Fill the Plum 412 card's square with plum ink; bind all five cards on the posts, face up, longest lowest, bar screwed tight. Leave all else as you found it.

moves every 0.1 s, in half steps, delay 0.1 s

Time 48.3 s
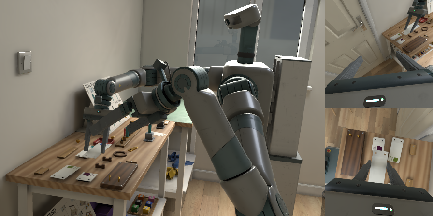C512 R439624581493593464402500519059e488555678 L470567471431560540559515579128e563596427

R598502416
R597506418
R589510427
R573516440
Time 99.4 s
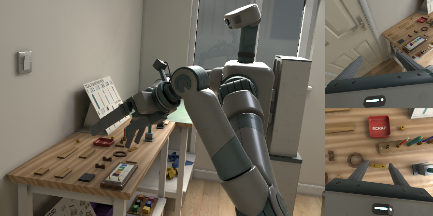C512 R472637647470594515545500589076e516567718 L470567471431560540559515579128e563596427

R502518502
hold
hold
hold
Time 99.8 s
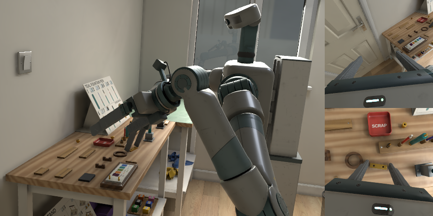C512 R472640647470594515545500589076e516569718 L470567471431560540559515579128e563596427

R502500500500500500482
hold
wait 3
R502496500500500502492
R502490500
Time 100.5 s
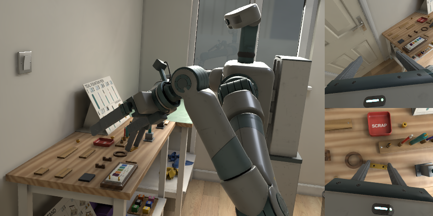C512 R472641647470594515545500589065e516569718 L470567471431560540559515579128e563596427

R502478500500498500500
R502466498500494500500
R501452486500484500500
R501444470500472500500
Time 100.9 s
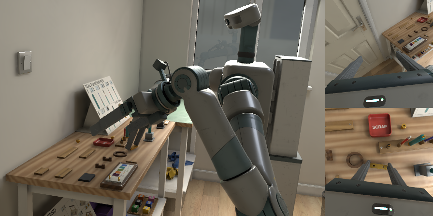C512 R472638647469594515544500590065e516567718 L470567471431560540559515579128e563596427

R499442444500460500500
R497446417498450500500e461462467
R495458393498442500500e448468449
R494470379500438500500e441476439
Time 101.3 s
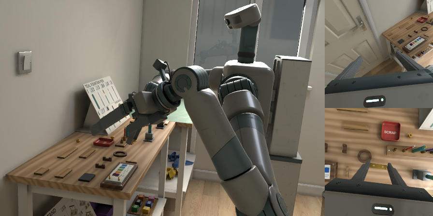C512 R471629640467594510528500596065e512562715 L470567471431560540559515579128e563596427

R493480371500436500500e440488431
R491486367498434500500e442492425
R491492367498434500500e446496425
R491494367498434500500e448492423
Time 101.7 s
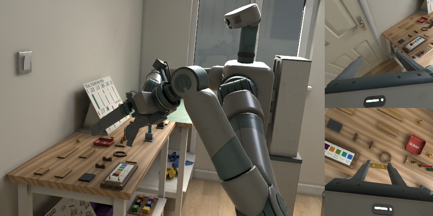C512 R470624616467594495486500599065e501558703 L470567471431560540559515579128e563596427

R491498367498434500500
R489498367498434502500
R489500367498434502500
R489500369498436502500
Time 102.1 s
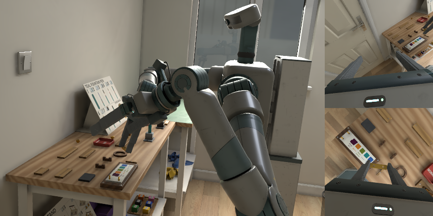C512 R468624592472594483448500585065e492557689 L470567471431560540559515579128e563596427

R491502369498436500500e462496402
R493502369498434500500
R491504371498434500500
R493504375498436502500
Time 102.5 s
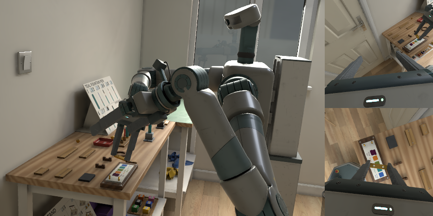C512 R466625569481594473419501559065e486557672 L470567471431560540559515579128e563596427

R493508389498444502500
R496512407498454502500
R497514440500468502500
R501516468500482502500
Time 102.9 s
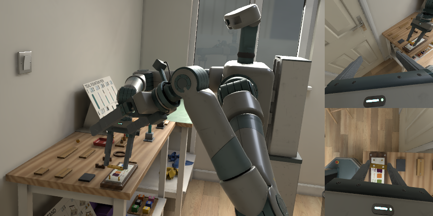C512 R464627549492594467404501527065e482558655 L470567471431560540559515579128e563595427

R501512488500492502500
R502508498
hold
hold
